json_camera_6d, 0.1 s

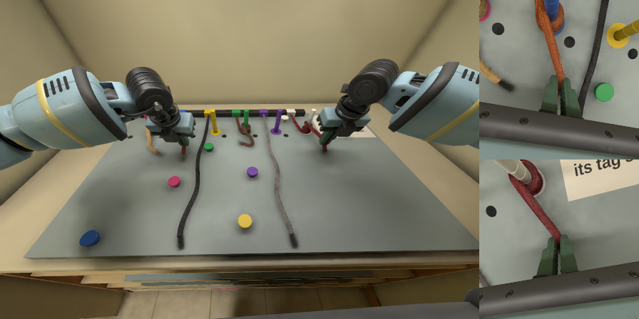R 278 -62 519, 0 48 88, 100 -1 1, 6. L -180 -58 516, 0 37 93, 100 4 -2, 6. Base. Head -3 47. Camera 1192, 0 -68 -73
{"right": {"position": [0.278, -0.062, 0.519], "rotation": [-0.009, -0.878, 0.478, 1.000, -0.006, 0.007], "gripper": 0.006}, "left": {"position": [-0.180, -0.058, 0.516], "rotation": [0.040, -0.928, 0.370, 0.999, 0.036, -0.018], "gripper": 0.006}, "base": [0.000, 0.000, 0.000], "head": [-0.052, 0.822]}

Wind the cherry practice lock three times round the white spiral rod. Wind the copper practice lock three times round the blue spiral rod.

{"right": {"position": [0.279, -0.060, 0.517], "rotation": [-0.009, -0.874, 0.486, 1.000, -0.006, 0.007], "gripper": 0.000}, "left": {"position": [-0.177, -0.056, 0.514], "rotation": [0.045, -0.924, 0.379, 0.999, 0.039, -0.025], "gripper": 0.000}, "base": [0.000, 0.000, 0.000], "head": [-0.054, 0.819]}
